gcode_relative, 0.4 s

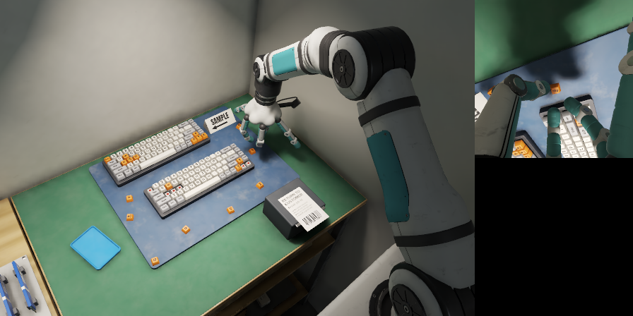R 657 -212 70, 2 2 -100, -22 97 1, 28, tips 0 -22 146, 113 -37 129, 14 17 147, -13 18 147, -113 -37 129. Base. Camera 107 382 895, 48 -45 -75, -63 -77 5

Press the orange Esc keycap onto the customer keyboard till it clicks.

G91 G1 X-0.8 Y-0.6 Z-5.8 A0.0 B0.0 C0.0 S25.9
M100 (thumb) 0.0 1.1 -0.2
M100 (middle) -1.0 0.0 0.0
M100 (ring) 0.7 -1.0 0.1
